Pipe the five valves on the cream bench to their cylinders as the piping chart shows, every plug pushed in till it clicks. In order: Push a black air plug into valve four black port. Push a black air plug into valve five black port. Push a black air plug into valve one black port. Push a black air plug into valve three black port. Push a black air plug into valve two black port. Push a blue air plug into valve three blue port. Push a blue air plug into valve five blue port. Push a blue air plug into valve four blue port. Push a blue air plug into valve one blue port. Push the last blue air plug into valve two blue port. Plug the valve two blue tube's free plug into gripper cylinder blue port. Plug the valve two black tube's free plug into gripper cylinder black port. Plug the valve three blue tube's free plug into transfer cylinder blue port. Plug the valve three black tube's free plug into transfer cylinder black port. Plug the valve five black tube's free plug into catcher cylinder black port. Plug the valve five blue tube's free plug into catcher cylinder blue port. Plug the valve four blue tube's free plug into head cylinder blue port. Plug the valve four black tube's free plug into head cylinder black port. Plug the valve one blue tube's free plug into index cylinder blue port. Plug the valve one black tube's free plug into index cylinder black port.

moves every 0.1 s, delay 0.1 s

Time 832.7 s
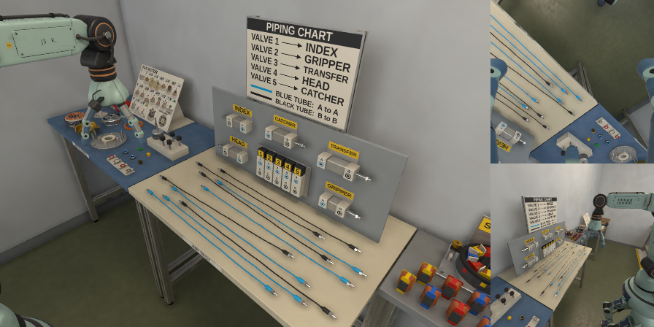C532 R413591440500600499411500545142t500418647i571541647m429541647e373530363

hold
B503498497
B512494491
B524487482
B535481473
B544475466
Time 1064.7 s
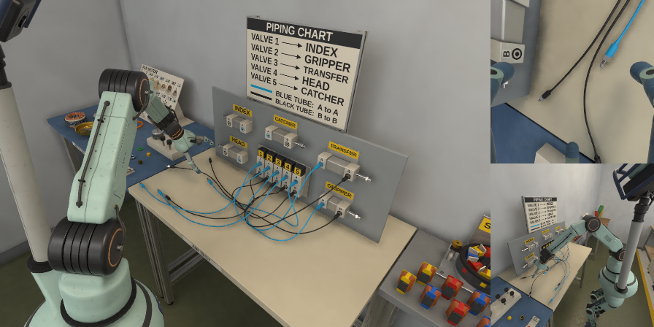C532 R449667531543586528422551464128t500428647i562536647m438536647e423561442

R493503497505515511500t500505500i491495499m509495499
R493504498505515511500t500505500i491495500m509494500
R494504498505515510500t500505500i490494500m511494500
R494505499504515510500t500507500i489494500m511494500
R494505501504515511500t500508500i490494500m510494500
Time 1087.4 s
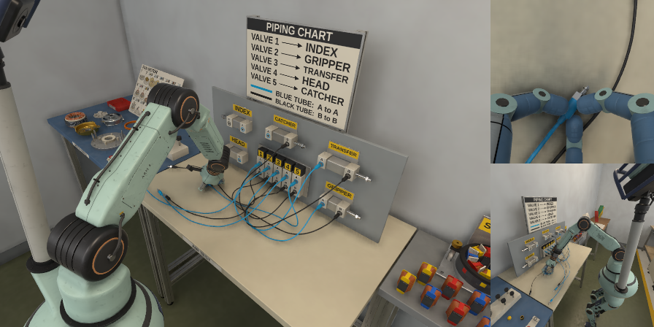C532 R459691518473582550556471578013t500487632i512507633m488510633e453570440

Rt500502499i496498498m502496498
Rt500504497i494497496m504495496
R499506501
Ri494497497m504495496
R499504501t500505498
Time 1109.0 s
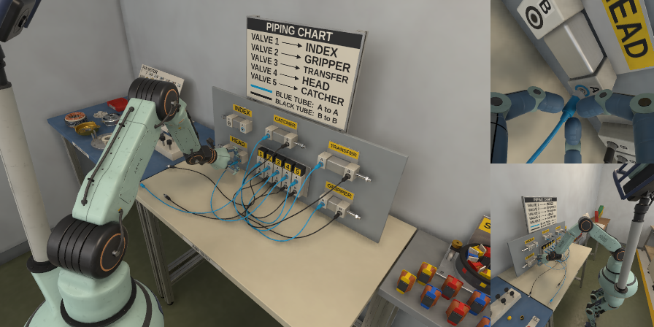C532 R488674530560555559580458458018t500482632i512507630m484510633e440568444

R496502496511499489500
R496502496511499489500
R496503496510499489500t500505500i497498501m504498500
R498502498507499493500
Rt500505500i496498500m504497500
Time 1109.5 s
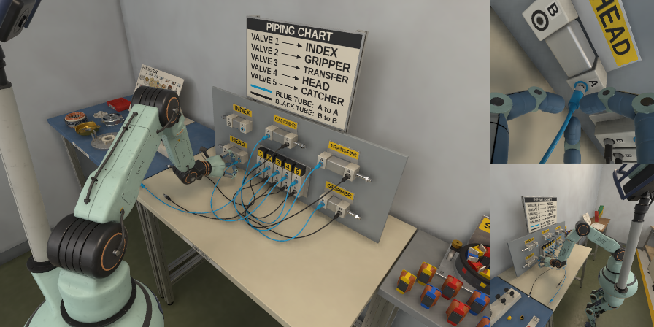C532 R486674528566531569573452451017t500484633i514508632m485509633e439575449

R502500500t500504500i496497500m504497500
R502500501t500504500i496497500m504497500
Rt500504500i496498500m505498500
R502500502t500505500i500501500m505498500
R505500505t500503498i495497497m505497497
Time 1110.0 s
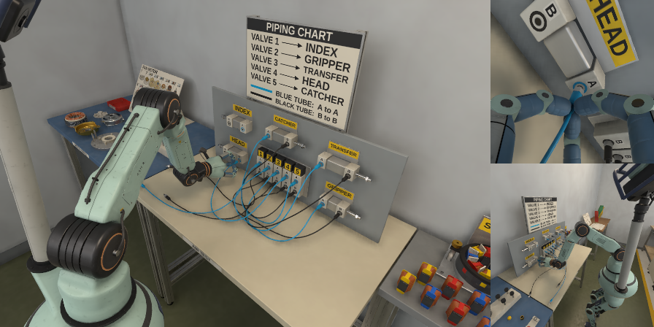C532 R486674529566529569573452451006t500490633i510505633m490505633e439576449

R508500508t500510493i486492489m514492489
R509500510t500511492i483490487m516491487
R510501510t500509495i487493491m513493491
R509501508t500509494i486492490
Rm513492490
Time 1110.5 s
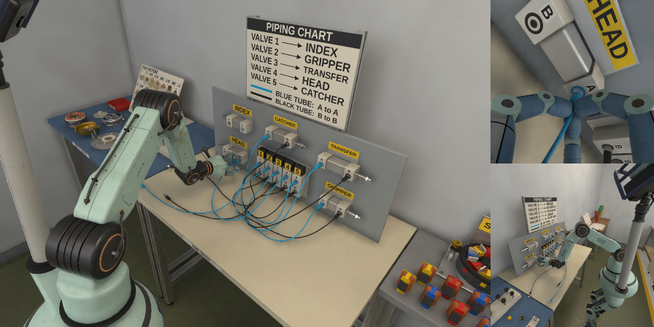C532 R487674530566529569573452451004t500491632i510505632m491505632e440577449

R505502505t500510494i485491489m514492490
R502502501
R501502501t500511493i484491487m515491488
Ri483490486m516491487
hold
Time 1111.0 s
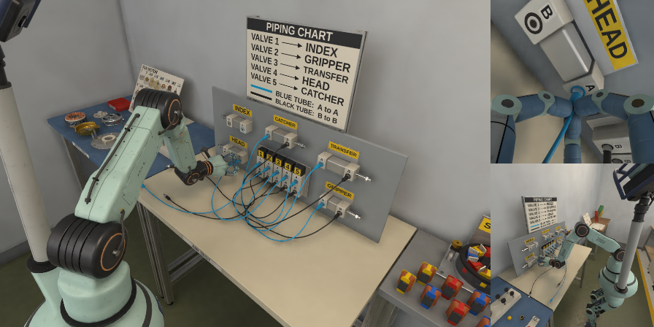C532 R487674530566529569573452451004t500491632i510505633m491505632e440577449

Rt500512491i482490485m517490486
hold
R500500500t500507494i487493489m511493490
R498500498t500497499i499499497m500499497
R497500497t500490501i507504499m492504500
R496499496t500489502i509505500m491505501
R495491495499499500500t500491501i508505502m491505502
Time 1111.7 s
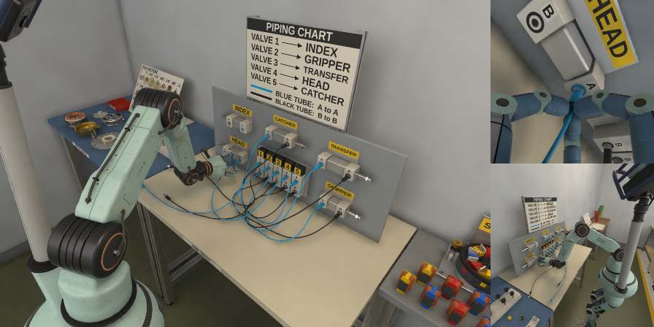C532 R487674529566529569573452451012t500485632i512506631m488507631e440576449

R494484494498496500500t500497500m496503501
R489482490495491500500
R485484485493486500500
R482488483492484500500
R480493483492484500500m500499500
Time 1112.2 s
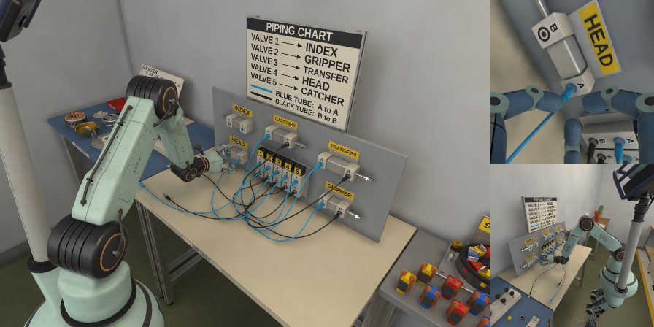C532 R480666524555535576579449467025t500480632i517510632m482511633e440566442

R478497483491483500500
R477500484491483500500
R477501483492483500500
R477502483492483500500
R478502484491483500500
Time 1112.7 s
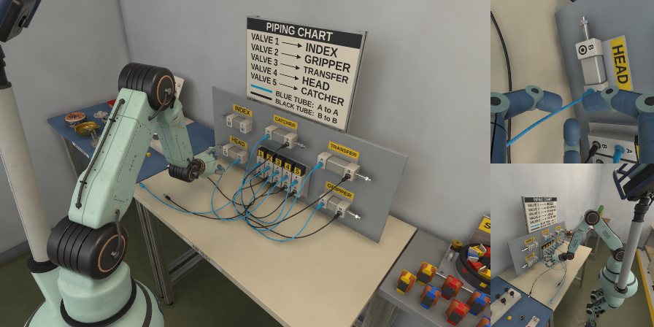C532 R468665515531547583584446500024t500480632i517510632m482510633e441555432

R478503484491483500500
R478503483491483500500
R478503483492484501500
R478502484492483501500
R478503483491483500500
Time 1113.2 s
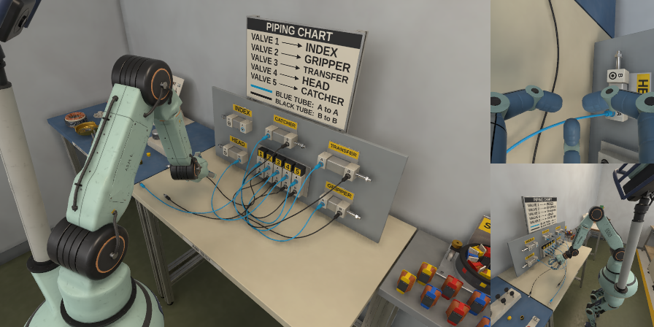C532 R455667506505559580579448533024t500480632i517510632m482510633e441549425

R478503483491483500500
R478503483491483501500
R478502483491483501500
R478503483491483500500
R478505483491483500500
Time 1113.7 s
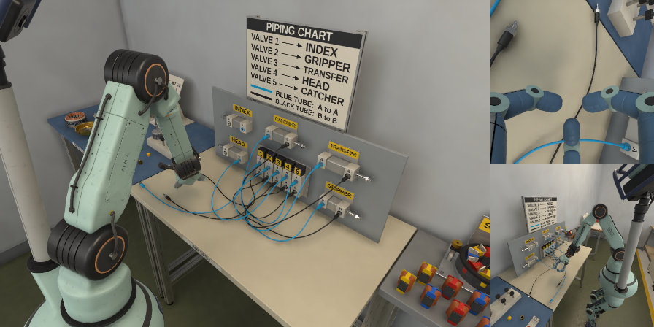C532 R442668496482571568564456563024t500480632i517510632m482510633e441545419

R478506484491483500500
R478509486491483500500
R479512489492483500500
R482519495492485501500
R486523501493488501500
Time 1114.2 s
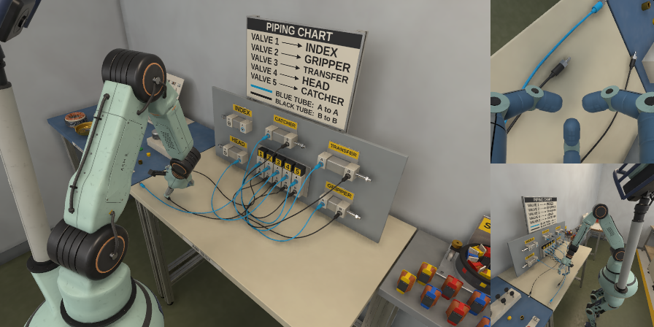C532 R430673488465580548541467585024t500480632i517510632m482510633e440544419

R492516502
R497506500499498500500
R500500499
hold
R499501501
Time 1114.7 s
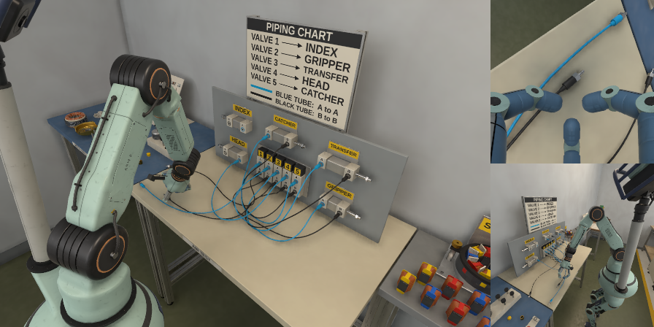C532 R427679488461582541534471590024t500480632i517510632m482510633e441549425

R495509504
R491517508
R489520510500500501500
R490519510
R492516508
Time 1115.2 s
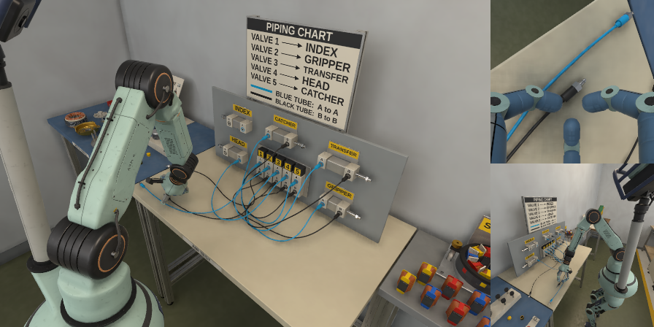C532 R423686491460582541534472590024t500480632i517510632m482510633e440553430

R494513506
R496510503
R499508501t500505500i496498500m504498500
R500505501
R500505501i496498500m504498500
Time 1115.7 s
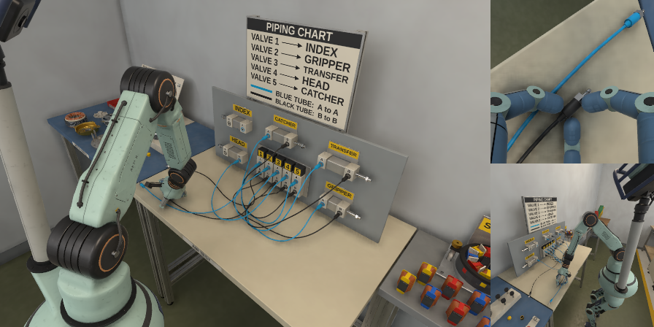C532 R421691493460582541534472590020t500483632i516509632m484509632e440558436

R500505502t500503501i496497500m504497500
Rt500503501i496497500m504497500
Rt500503501i496497500
Rt500499500i499499499m501498499
Rt500502499i495497497m504496497
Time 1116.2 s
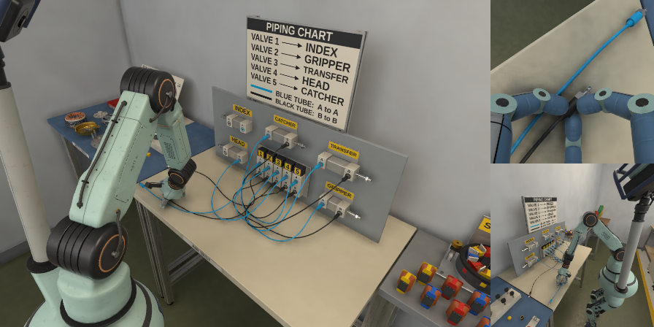C532 R421691493460582541534472590012t500487632i512507633m488508633e440559436

Rt500504498i493496496m506495496
hold
hold
R501494500501501500500
R502484500502502500500
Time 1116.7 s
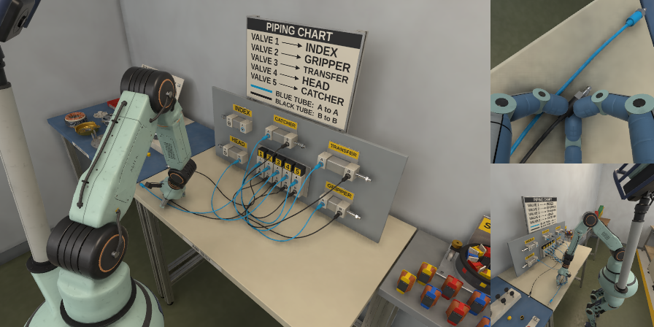C532 R421691493460582541534472590009t500486632i508505630m489508633e440559436

R504476501504508500500i498499500
R506474502505514500500t500503498i500500501m504496497
R510477506505517500500
R513481511506517499500
R515485515506518499500
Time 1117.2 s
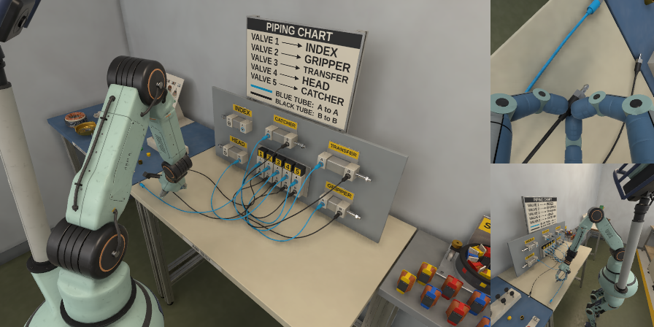C532 R425679495471579554552465578007t500486633i507504630m489508633e437550428

R517487517505518499500
R518489520505518498500t500504497i499500499m504496496
R519491521504519498500i498499499m505495496
R519493522504519499500
R519493522504518499500
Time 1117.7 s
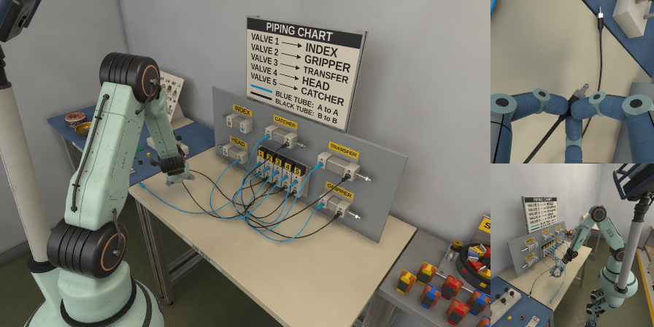C532 R435673506493574567574458553007t500486633i507504630m490508633e434548426

R520493523503519500500
R520494523502519500500
R519495523502519501500
R520496523502519502500
R520497522502519503500
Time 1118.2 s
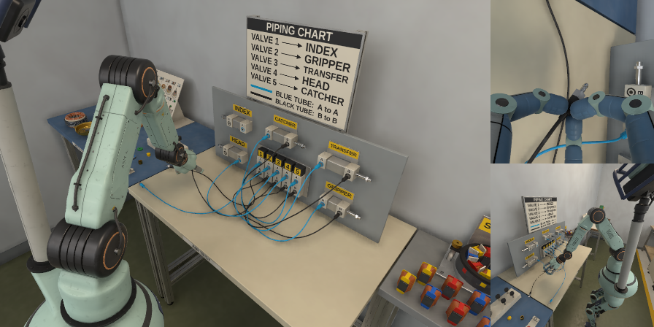C532 R446670519516571569587457523007t500486633i506503629m490508633e432550430

R519498522503518504500
R519498522503518505500
R520500522502518506500
R519501521502518507500
R519502520503517508500
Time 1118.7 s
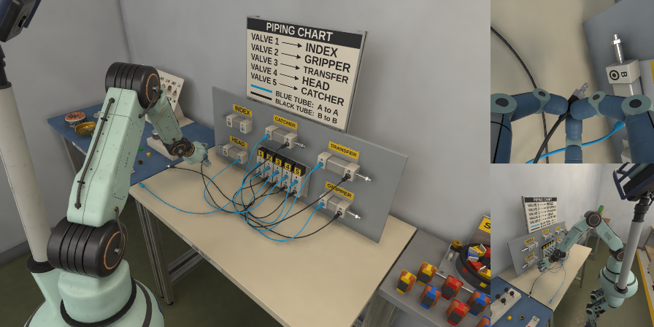C532 R457669531532571563593465492007t500486633i506503629m490508633e432556436

R519504520503516509500
R518506519503515509500t500503498i501501501m503495496
R517507518503512507500
R514507515502508504500
R509504509501504502500m503495497
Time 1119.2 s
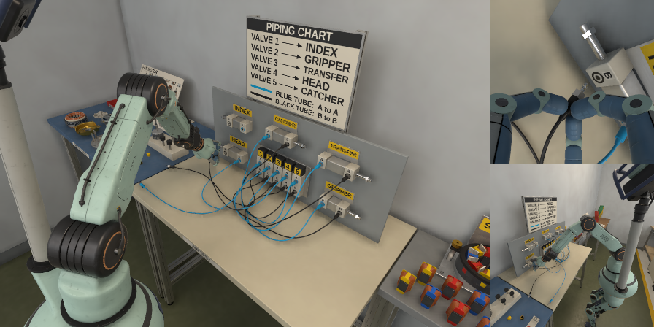C532 R467672541537573557592480466007t500486633i507504630m490508633e434564443

R503501503
hold
hold
hold
R502500501499504501500t500504498i499499500
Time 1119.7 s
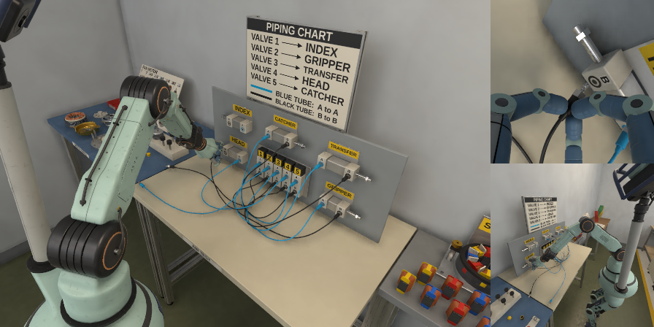C532 R468673542538573557591481464008t500486633i507504630m490508633e435567444

R503500502497507503500i498499499m504495496
R503500502497508503500
R503500503497508503500
R503500503498506502500
R503501503
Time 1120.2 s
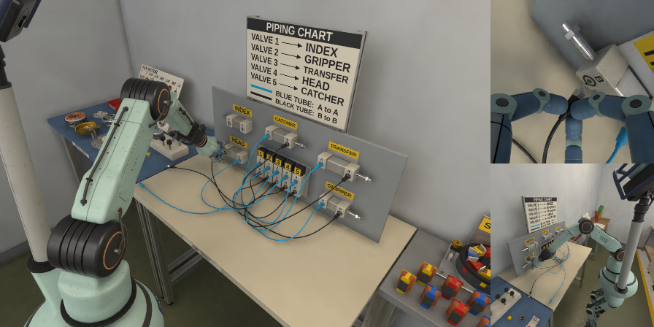C532 R470673543541577549587483453007t500486633i506504629m490508633e434569446

R504500504
R505499506
R506500507
R507500507t500505497m505494496
R506500505m506494495
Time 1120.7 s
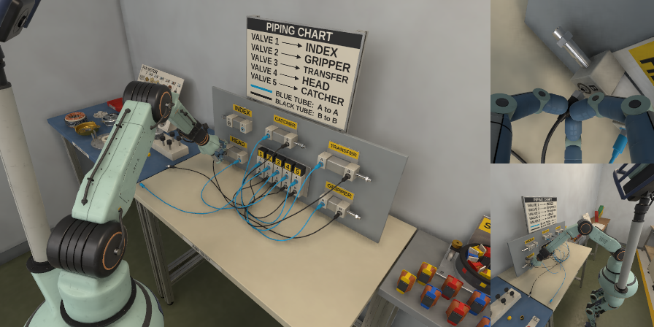C532 R472673546541577548586483453006t500486633i505503629m489508633e435571447

Rt500506496i500499501
Rm507494494
R502500501500500500500
hold
hold
Rt500505497m506495496
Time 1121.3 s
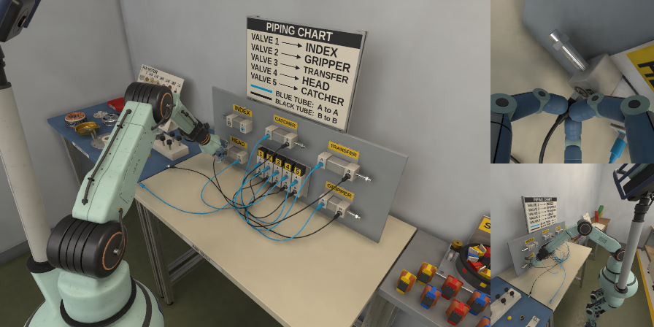C532 R473673546541578548587483453006t500486633i505503628m489507633e435572448

R501500501t500502499i500500501m502498499
R501500500503500497500t500499500i501501500m499501500
R500501499506500493500t500496500i503502500m497502500
R498502497508499490500t500494500i505503500m495503500
R496503496510499488500i508504502
R495503496512499487500t500498499i507504503m497501499
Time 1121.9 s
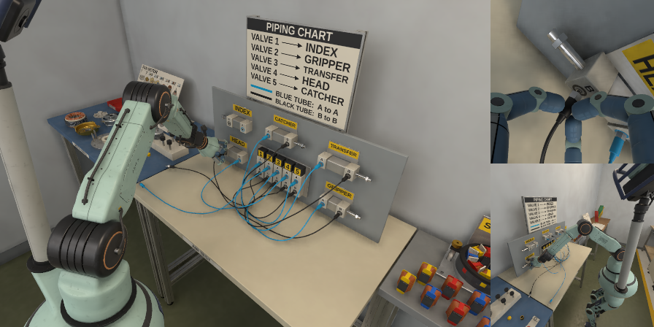C532 R473674545549568555585478452014t500481633i508505628m486510633e434571448

R495502497512498487500t500501499i506503503m499499499
R495502498512498486500i504502503
R495503498512499486500
R495503497512499487500
R496502497511499488500t500505500i496498500m504498500
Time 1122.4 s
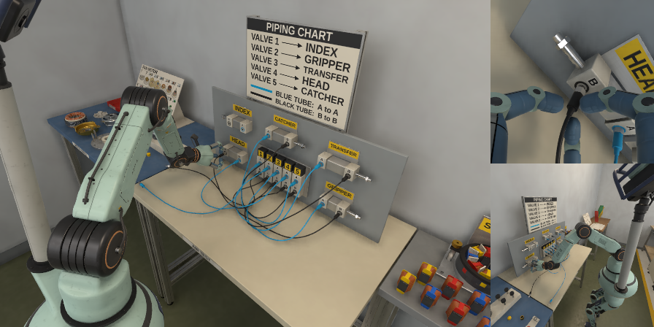C532 R471674544560541568580469448021t500482632i515509632m484509632e431576451

R498502498507499492500
Rt500505500i496498500m504498500
R501500501501500499500t500504500i496498500m504498500
R501500501t500504500i496498500m504498500
R502501502t500504500i496497500m504497500
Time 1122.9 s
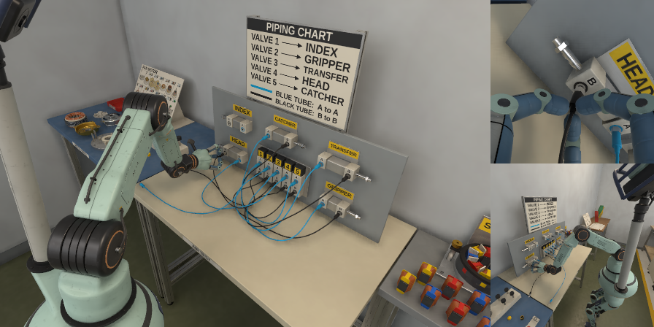C532 R470674544563529572578467446009t500488632i511506633m489507633e430581454

R503500502t500504500i496497500m504497500
R505500505t500502500i496498500m500500499
R508500508t500503498i497498498m505498497
R510501510t500509494i490495493m513494491
R511501511t500506497i494497497m510495495
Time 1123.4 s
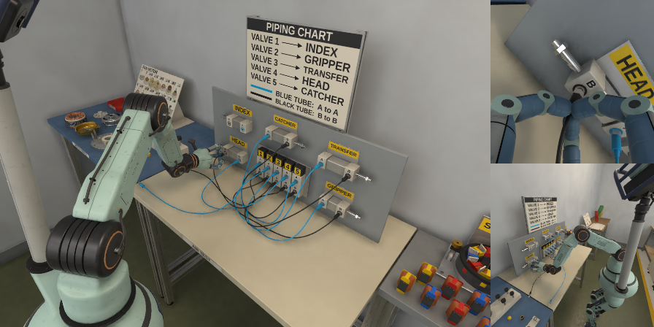C532 R471674545562529573578466447004t500491632i506504630m489505632e430581454

R512501511t500504498i497498499m507497497
hold
R505502504
R502502501
R501502500t500503499m507497498
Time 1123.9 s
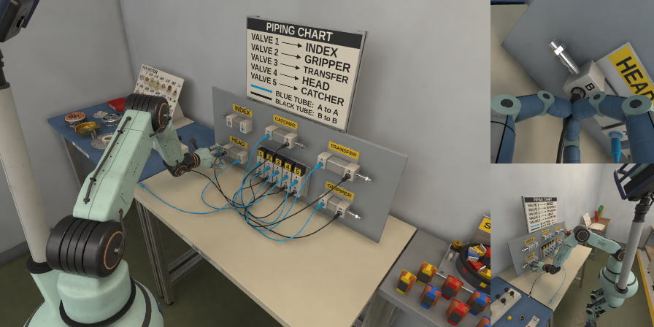C532 R471674546563529573578466446004t500491631i507504630m489505632e431582454

hold
hold
R501500500
R499500499t500500499i499500499m503499498
R498500498t500494500i505503501m497502499
R497499497t500490501i510506501m493505500
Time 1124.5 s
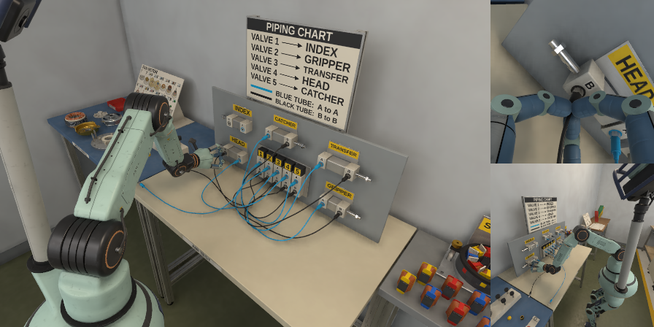C532 R471674545563529572577467446004t500490632i507504631m490505633e430581454

R495491495499499500500t500490501m492505501
R493484493498496499500t500494500m494503501
R488482490496491499500
R482485487494487498500
R477488485492484498500
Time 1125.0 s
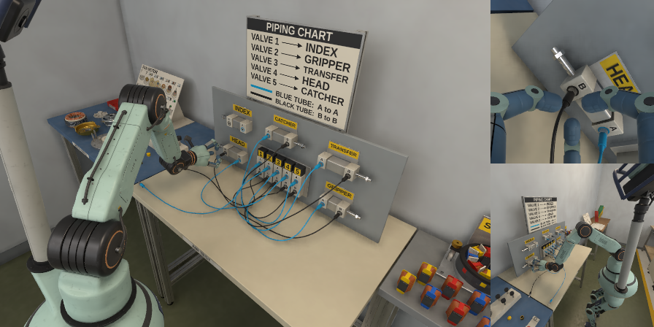C532 R466668541556531577582463455024t500480632i517510632m482510633e430574450

R475492485492483498500
R474497486492484498500
R473499486492484498500
R473501487492483499500
R474502487492483499500
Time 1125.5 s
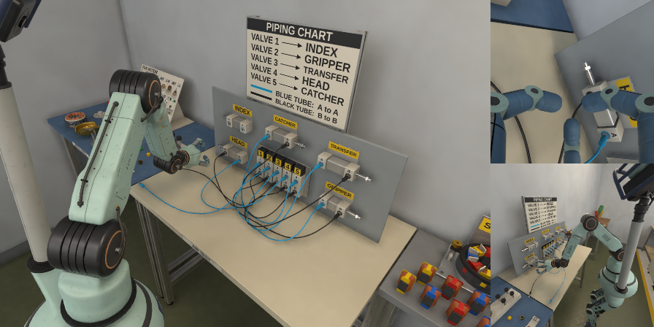C532 R451665533533541585589455487024t500480632i517510632m482510633e430562442

R474503487492484498500
R473502487492484498500m501500500
R473502487492483498500
R473502487491483498500
R473502487491483499500
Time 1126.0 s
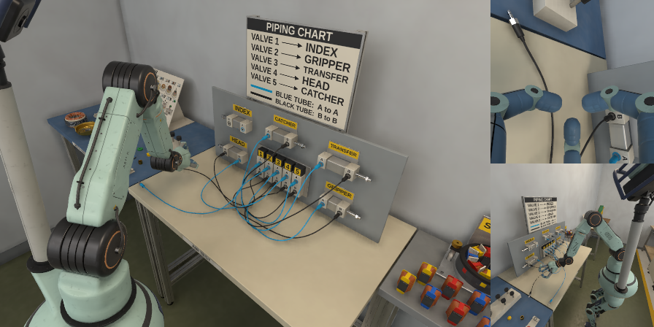C532 R436667526509553584586453521024t500480632i517510632m483510633e430555436

R474502487492483499500
R474502487492483498500
R473502486492483498500
R472502486492483499500
R473503486492483499500
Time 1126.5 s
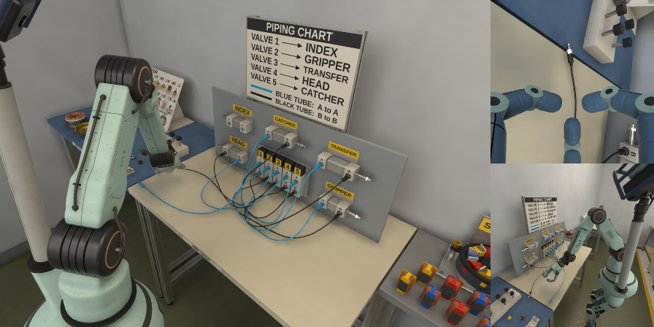C532 R421668518486565575572455552024t500480632i517510632m483510633e429550431

R474503487492484499500
R474503488492484499500
R474504488492484498500
R476506489492485498500
R477508491493486499500
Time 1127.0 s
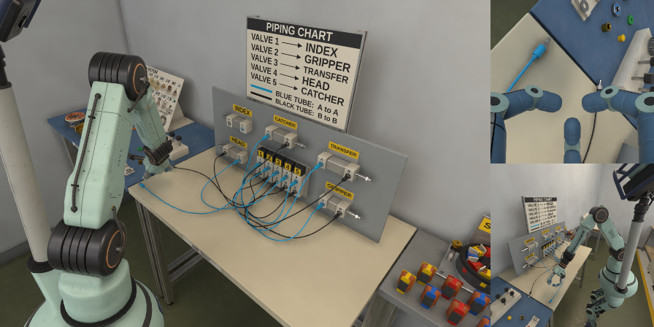C532 R407670511469575558552462577024t500480632i517510632m483510633e427548428

R477511493493486499500
R481518497494487498500
R485522501495489499500
R492516502496493500500
hold
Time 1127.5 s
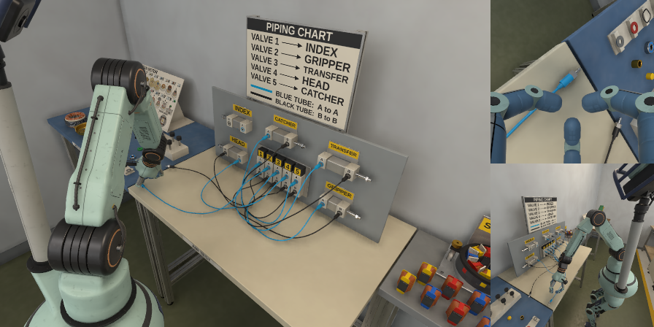C532 R396678508460582541532471590024t500480632i517510632m483510633e425553434

R500500500
hold
hold
hold
R495509504
R490519507
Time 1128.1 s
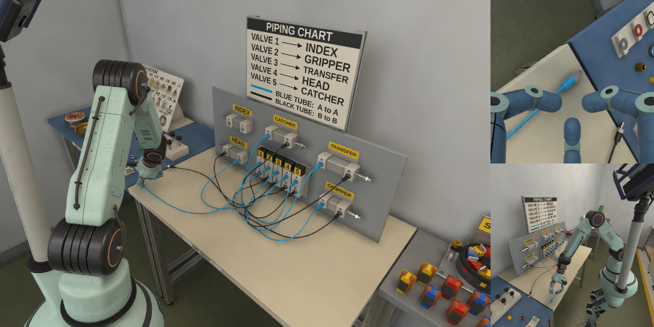C532 R396679508459582540531471591024t500480632i517510632m483510633e425554436

R489522509
R489519510
R491515508
R494513506
R497510504
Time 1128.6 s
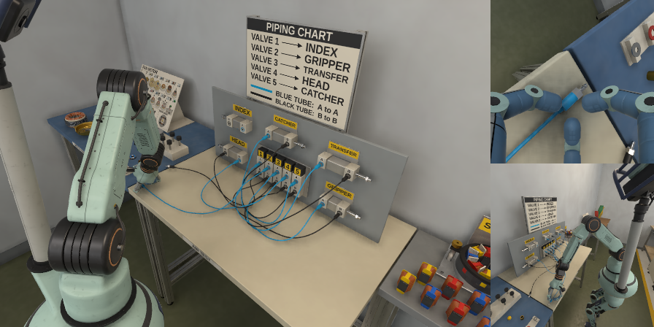C532 R391689513459582540531472591024t500480632i517510632m483510633e422562443

R499508502t500505500i496498500m504497500
R500505500
R500506501i496498500m504497500
Rt500503501i496498500m504497500
Rt500503501i496498500m504497500
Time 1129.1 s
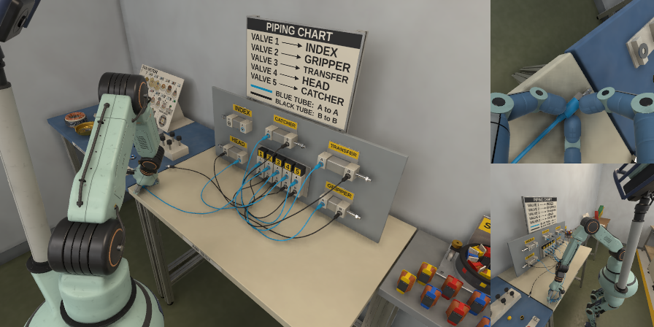C532 R390691513459582540532472591015t500484631i514508632m487508633e421564445

Rt500501501i496497500m500499500
Ri499499499m501498499
R500505502t500502498i496497497m504497496
hold
hold
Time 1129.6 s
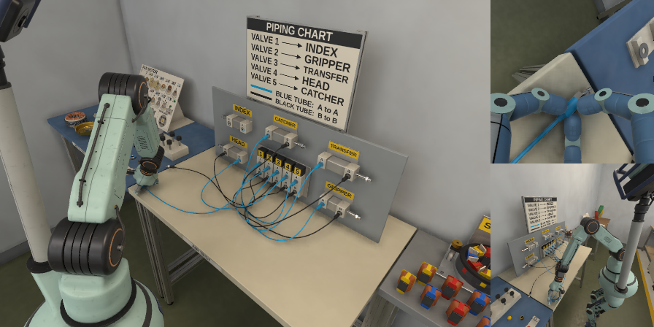C532 R390692513459582540532472591012t500486632i512507632m489507633e421564445

R501494500502500500500t500503499m505496497
R503483499502501500500
R508473498504506501500i500500501m504496497
R513469496506510502500t500502498i501502502m502496497
R520470497507513502500
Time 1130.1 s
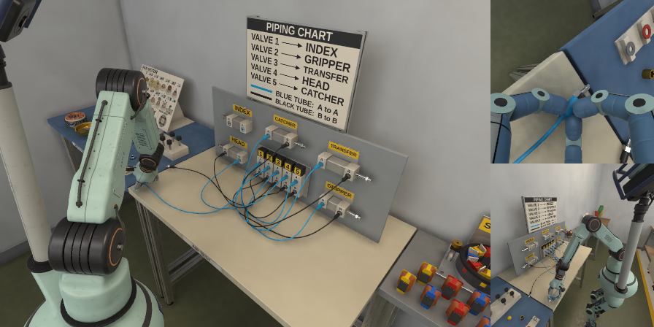C532 R392685513460581544535469588009t500486632i509505630m490508633e422559441

R526472498507515502500
R530475499507516500500
R533477499507517499500
R534480499506517498500
R534480500505517497500t500503498i500499500m503495497
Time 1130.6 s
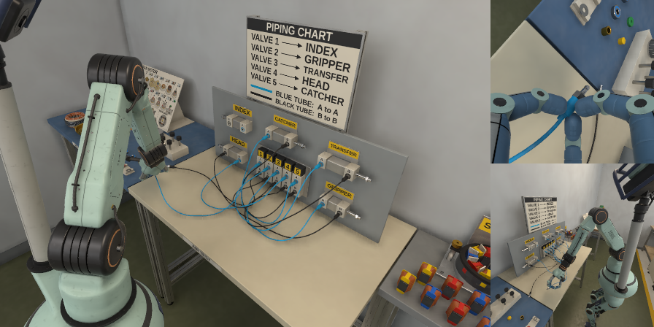C532 R406670512474573563558460571010t500485632i510506632m489507632e425549430

R533481501505517496500t500504498
R534481501504517496500i499498499m504495496
R534481500504517496500
R534480500503517495500t500504497
R534480501502517495500i499500500m504494496
